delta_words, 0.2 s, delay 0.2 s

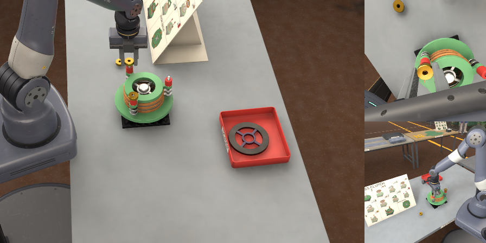R -98 1324 1334, 1 100 0, 100 -1 7, 28. Base. Camera 2277, 4 77 64, 100 -5 0

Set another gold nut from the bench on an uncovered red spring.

R down 7 cw 7 close 28 B500500500
